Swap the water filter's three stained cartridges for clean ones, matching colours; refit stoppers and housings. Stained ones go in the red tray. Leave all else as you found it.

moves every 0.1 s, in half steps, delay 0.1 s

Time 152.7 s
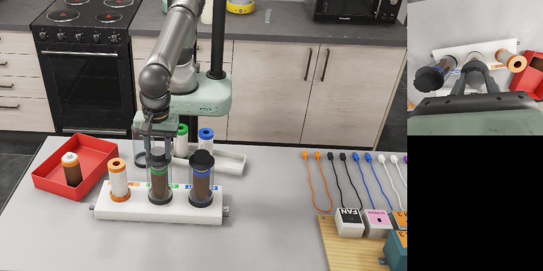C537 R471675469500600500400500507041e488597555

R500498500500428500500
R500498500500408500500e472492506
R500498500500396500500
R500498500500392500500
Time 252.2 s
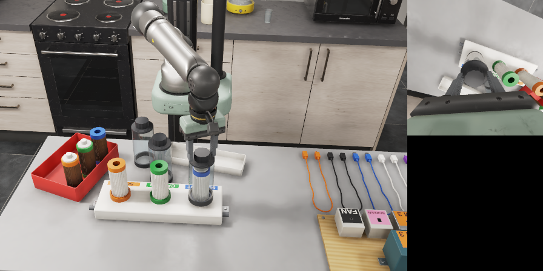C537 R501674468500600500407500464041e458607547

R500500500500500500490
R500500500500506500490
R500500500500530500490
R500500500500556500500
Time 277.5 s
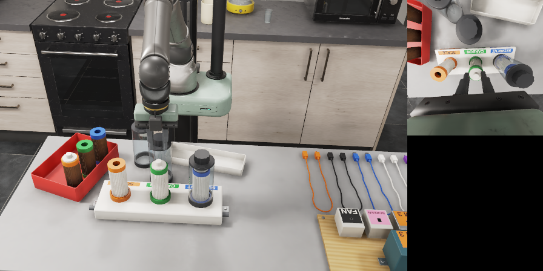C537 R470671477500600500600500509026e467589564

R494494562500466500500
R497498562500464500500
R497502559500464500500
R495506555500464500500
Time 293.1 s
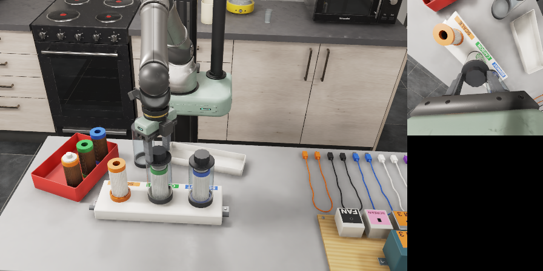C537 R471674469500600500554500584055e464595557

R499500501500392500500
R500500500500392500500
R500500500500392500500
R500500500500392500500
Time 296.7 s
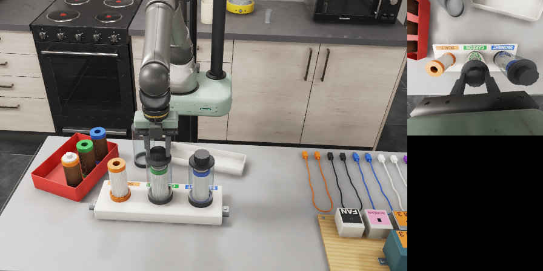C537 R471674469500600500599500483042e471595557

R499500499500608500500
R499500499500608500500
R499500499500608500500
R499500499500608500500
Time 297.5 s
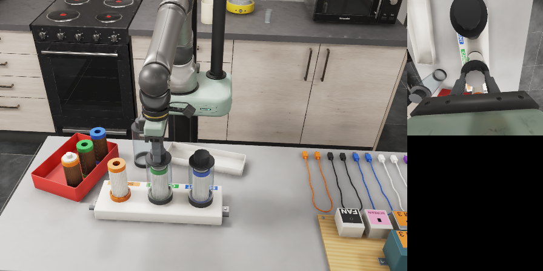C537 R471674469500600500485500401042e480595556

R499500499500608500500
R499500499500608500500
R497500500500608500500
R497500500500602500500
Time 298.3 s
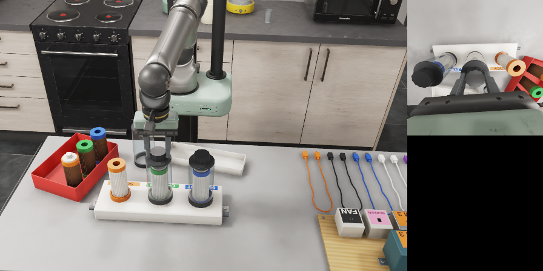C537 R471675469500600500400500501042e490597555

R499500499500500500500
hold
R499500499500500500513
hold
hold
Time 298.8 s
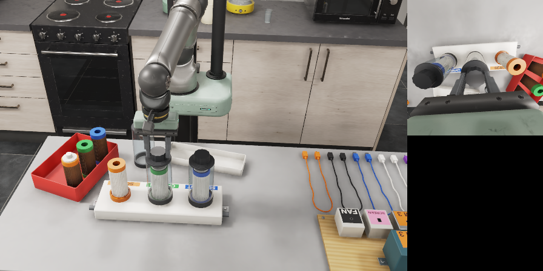C537 R471675468500600500400500502055e490597555

hold
R500500503500482500500
R500500503500456500500
R500500500500430500500
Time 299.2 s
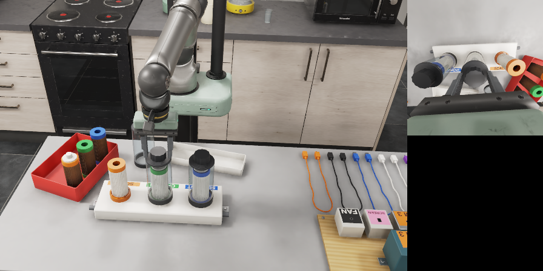C537 R471675469500600500400500496055e490597555

R501500499500406500500
R500500500500396500500
R500500500500394500500
R500500500500392500500
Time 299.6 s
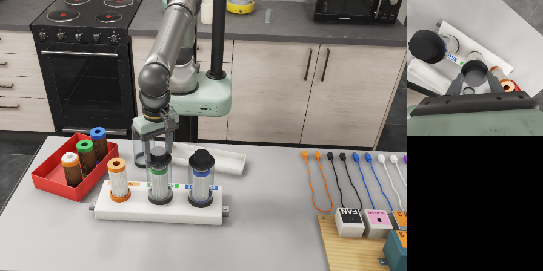C537 R471675469500600500431500428055e484596556

R500500500500392500500
R500500500500392500500
R500500500500392500500
R500500500500392500500
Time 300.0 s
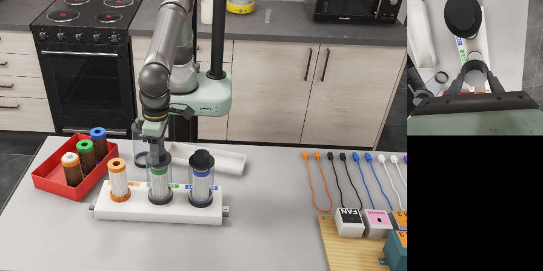C537 R471675469500600500508500400055e479595556

R500500500500392500500
R500500500500394500500
R500500500500392500500
R500500500500392500500
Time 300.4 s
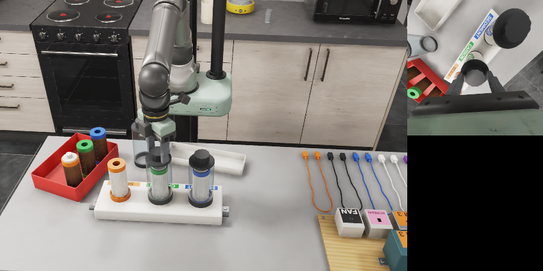C537 R471675469500600500579500438055e474595557

R500500500501392501500
R500500500501392501500
R500500500500392500500
R500500500501394499500
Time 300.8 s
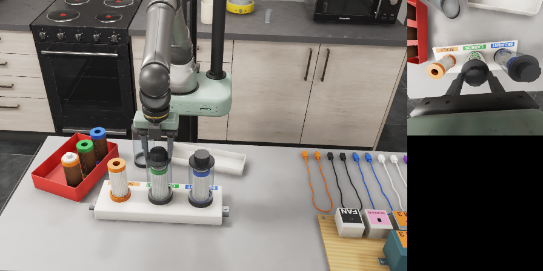C537 R471675469500600500598500518055e469595557

R500500500500394500500e469506500
R500502500500392500500
R499500501500392500500
R500500500500392500500
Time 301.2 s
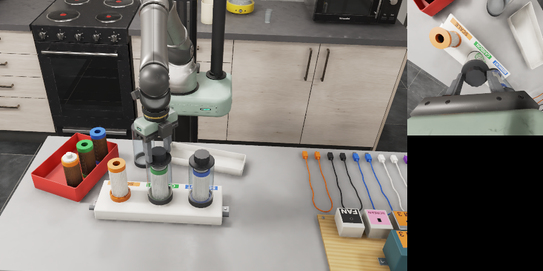C537 R471675469500600500553500585055e463596557

R500500500500392500500
R500500500500394500500
R500500500500392500500
R500500500500392500500
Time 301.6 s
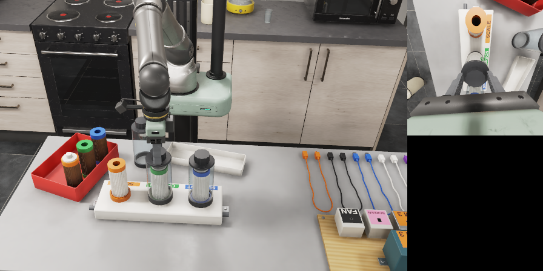C537 R471675469500600500484500599055e459597556

R500500500500394500500
R500502500500392500500
R500500500500392500500
R500500500501400499500
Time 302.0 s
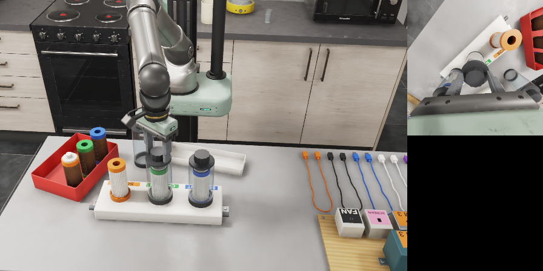C537 R471675469500600500416500554055e453599556

R500500500501410499500
R500500500500434500500
R500500500500470500500
hold
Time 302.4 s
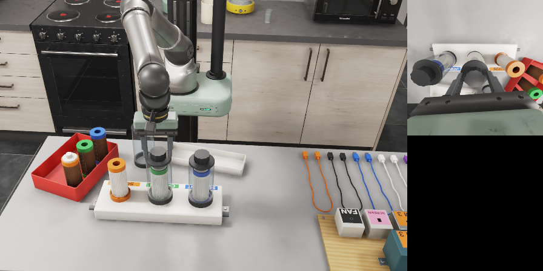C537 R471674469500600500401500488055e449602555

hold
hold
R500500500500500500460
R500500500500500500460
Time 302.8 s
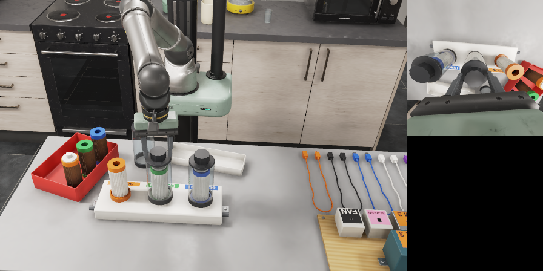C537 R471675469500600501401500487042e449602555

R500500500500502500460
R500500500500502500490
R500500500499516501490
R500500500499542501490
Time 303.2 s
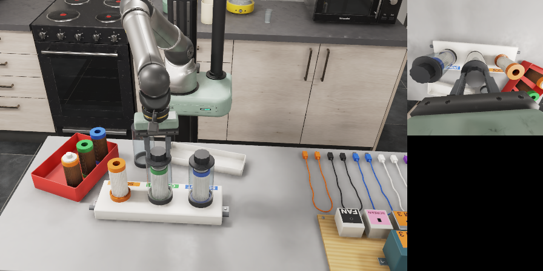C537 R471675469500600500400500493042e449602555

R500500500500570500500
R500500500500594500500
R500500500500604500500
R500500500500606500500
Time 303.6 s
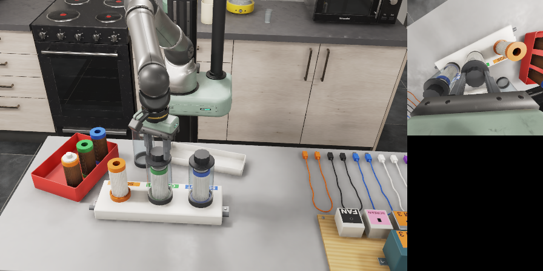C537 R471675469500600500417500556042e454599556

R500500500500608500500
R500500500500608500500
R500500500501608501500
R500500500501608501500e518494499
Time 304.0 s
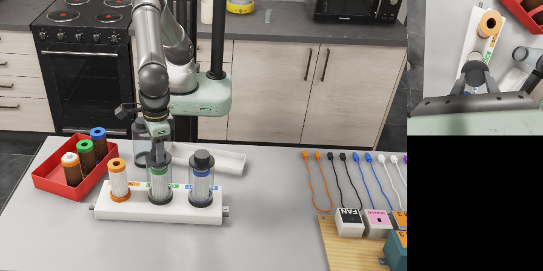C537 R471675469501600500486500599042e459597557

R500500500501608501500
R501500499501608501500
R501500499501608501500
R500500497501608501500
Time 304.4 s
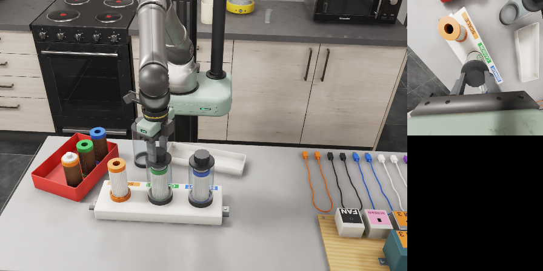C537 R471675469500600500556500583042e463596557

R500500497501608501500
R500500497500608500500
R500500497500606500500
R500500497500608500500
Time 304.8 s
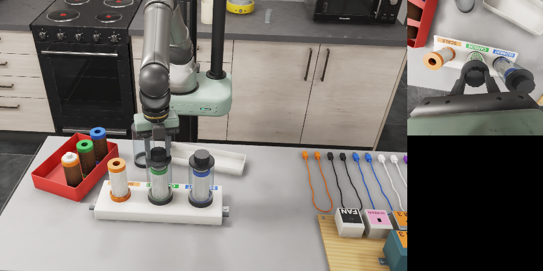C537 R471675469500600500600500505042e470595557

R500500497500608500500
R499500499500608500500
R499500499500608500500
R499500499500608500500
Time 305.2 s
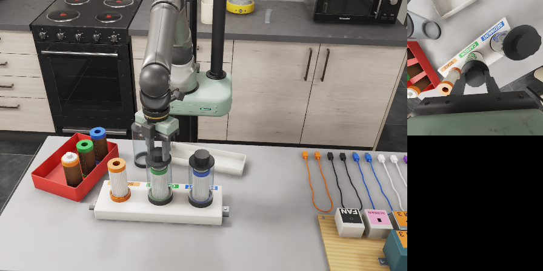C537 R471675469500600500577500437042e474594557

R499500499500608500500
R499500499500608500500
R499500499500608500500
R499500499500606500500
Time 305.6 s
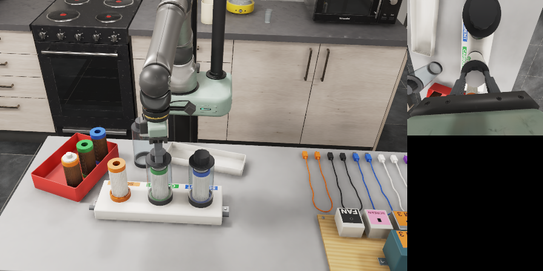C537 R471675469500600500505500400042e479595556

R499500499500606500500
R497500500500608500500
R497500500500608500500
R497500500500608500500
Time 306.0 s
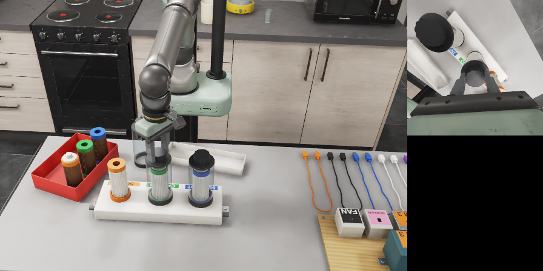C537 R471675469500600500430500429042e485596556

R497500500500602500500
R497500500500592500500
R499500499500570500500
R499500499500536500500
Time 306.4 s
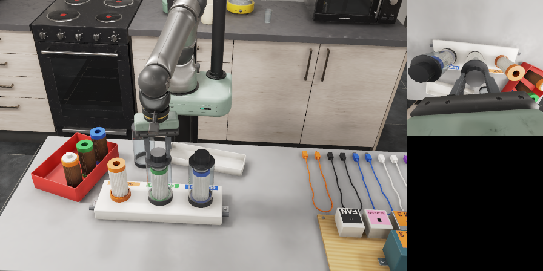C537 R471675469500600500400500496041e490598555

hold
hold
R499500501500508500525
hold
R500500500
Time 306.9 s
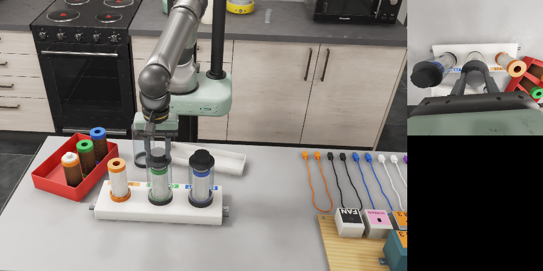C537 R471675469500600500400500499064e490597555

hold
R500498500500500500500
R500486500500484500500
R500472500500470500500
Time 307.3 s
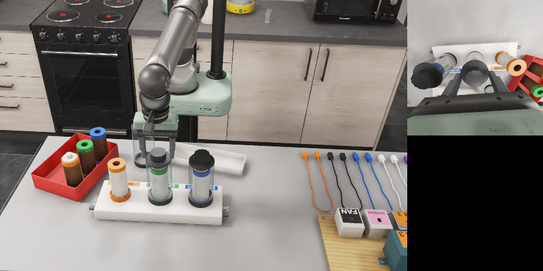C537 R471675469500600500400500500066e490598555

R499470501500464500500
R494476503500462500500
R477484506500462500500
R459494510500464500500
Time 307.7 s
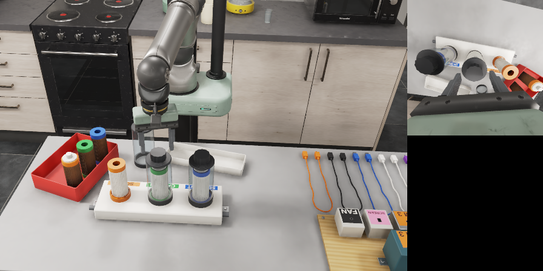C537 R470669469500600500403500474066e488596556

R439502515500464500500
R425506521500462500500
R418510522500462500500
R418512522500464500500
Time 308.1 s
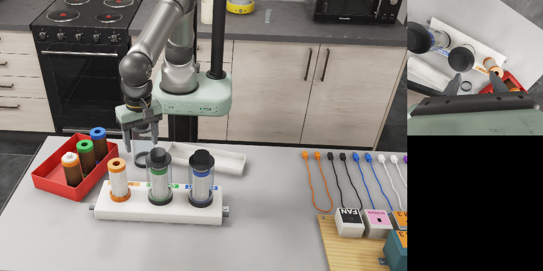C537 R455669472500600500417500444066e479593558

R418512522500464500500
R416512524500462500500
R415514522500462500500
R416516521500462500500
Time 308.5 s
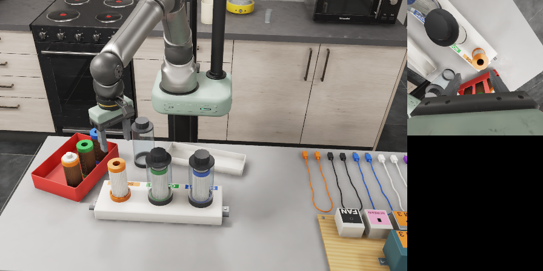C537 R439672477500600500434500425066e472593558

R418516522500464500500
R418518522500464500500
R419520521500462500500
R422522521500462500500
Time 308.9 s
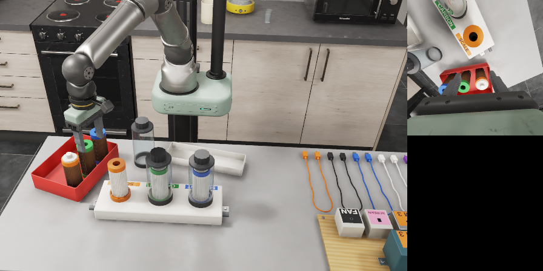C537 R420676481500600500458500409066e462595558

R433524518500464500500
R449524514500464500500
R467520507500462500500
R482516504499462501500
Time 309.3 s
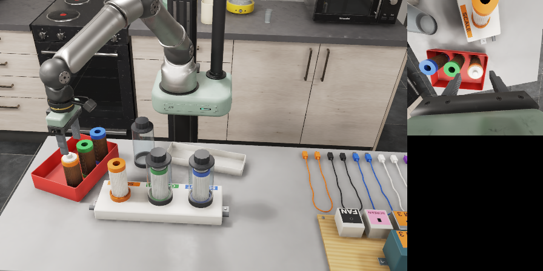C537 R404681485501600500489500401066e451598557

R493514501500462500500
R499510501501466501500
R500506500500474500500
R501502501500486500500
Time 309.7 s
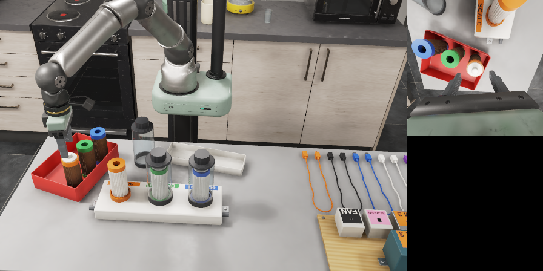C537 R402684485500600500516500401066e449599558

R500500500500494500500
hold
hold
hold
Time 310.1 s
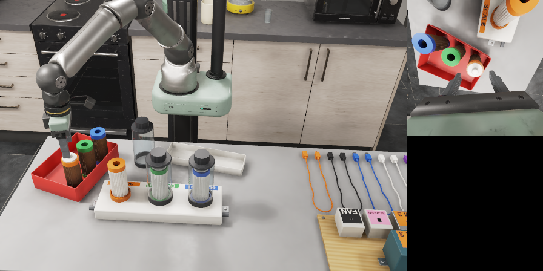C537 R402684485500600500521500402066e449599558

R500516500500500500466
R500530500
R501532499
R501524501
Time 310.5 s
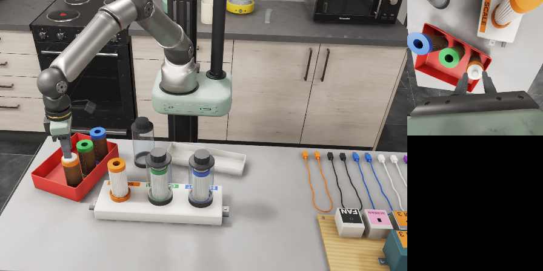C537 R402688485500600500521500402032e449600557

R501514501
R500504500
hold
hold
R500500500500500500468
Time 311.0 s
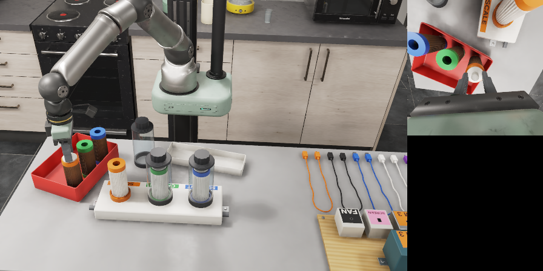C537 R403691485500600500521500402032e449601556

hold
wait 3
R500498500
R500496500
hold
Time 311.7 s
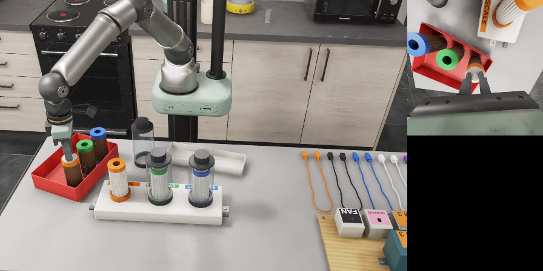C537 R403691485500600500521500402016e449601556

R500496500
R500494500
hold
R500496500
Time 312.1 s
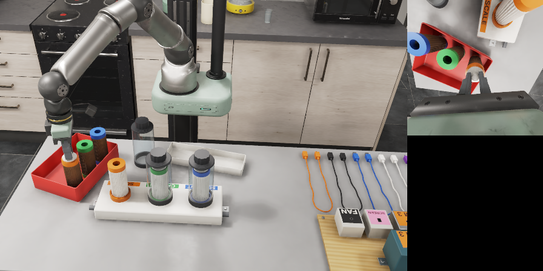C537 R403690485500600500521500402016e449600557

R500496500
R500496500
R500494500
hold
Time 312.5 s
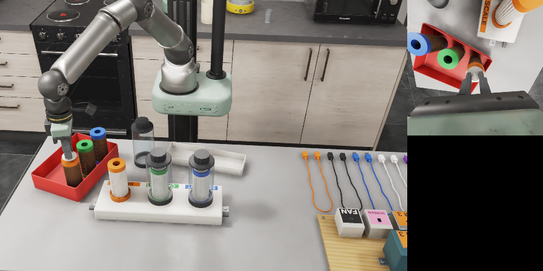C537 R403689485500600500521500402016e449600557

R500496500
R500496500
R500496500
R500496500
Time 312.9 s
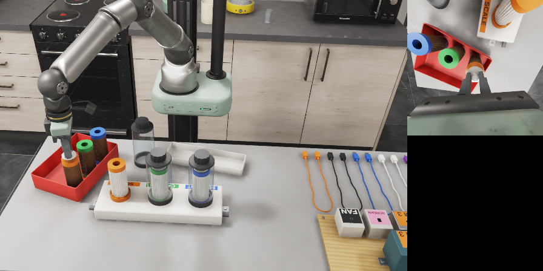C537 R403688485500600500521500402016e449600557

R500496500
hold
R500498500
R500498500
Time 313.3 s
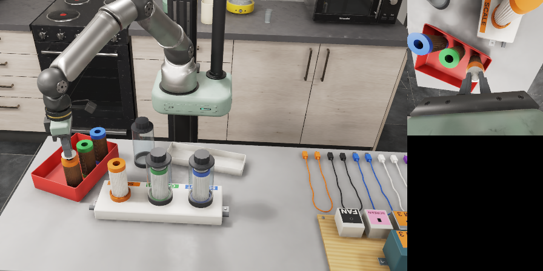C537 R403687485500600500521500402016e449600557

hold
hold
R506484497500488500500
R516468493500474500500
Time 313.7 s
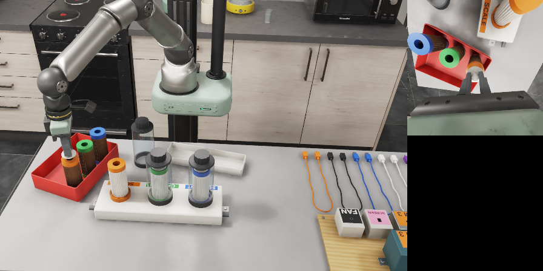C537 R403686485500600500525500403016e449599558

R538460485500470500500
R561460473500468500500
R577464466500468500500
R579468466500470500500
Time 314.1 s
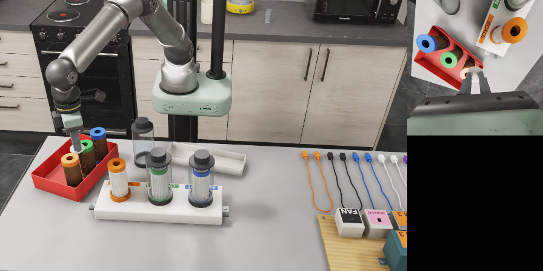C537 R415677480500600500547500412016e454596559

R584472465500470500500e524494499
R585476464500470500500
R579484466500470500500
R569496471500470500500
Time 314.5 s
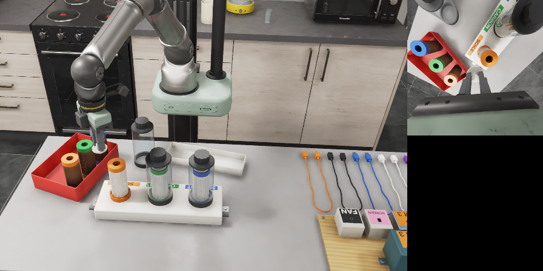C537 R432672474500600500565500424016e458595558

R547508479499470499500
R523518489499470499500
R507520496500470500500
R503514500500470500500
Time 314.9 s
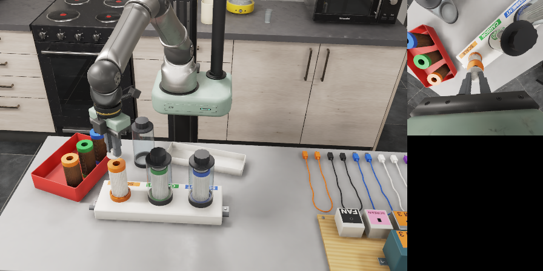C537 R441675470500600500582500443016e461597556

R500506500500478500500
R499502501500488500500
R500502500
hold
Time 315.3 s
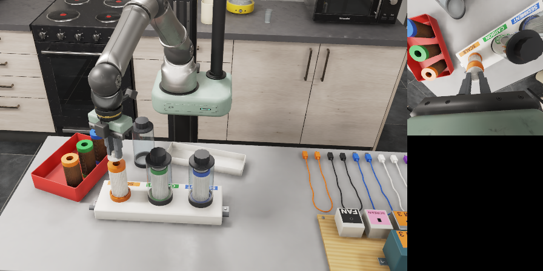C537 R441676470500600500588500453016e460597556

hold
R500510500
R501520501
R501522501
R499522501
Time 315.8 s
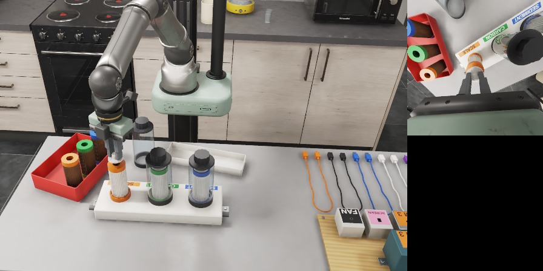C537 R441679470500600500588500453016e460598556

R500522500
R500530500
R500534500
R500536500
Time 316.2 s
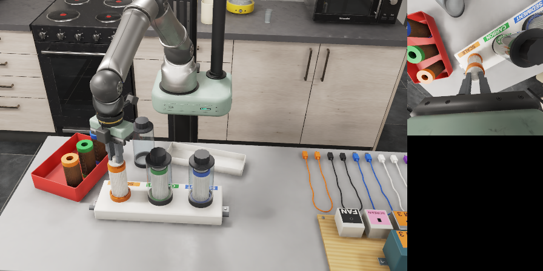C537 R441681470500600499588500453016e460598555

R500532500
hold
R500524500
R500516500
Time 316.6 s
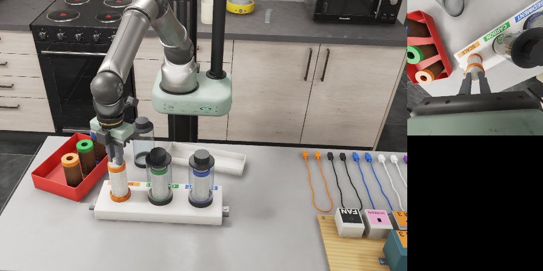C537 R441682470500600499588500453016e460598555

R500512500
R500508500
R500506503
hold
hold
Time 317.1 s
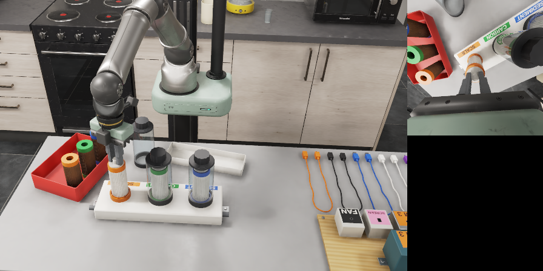C537 R441682470500600499588500453016e460598555

R500506500
R500506500503500500510
hold
hold
hold
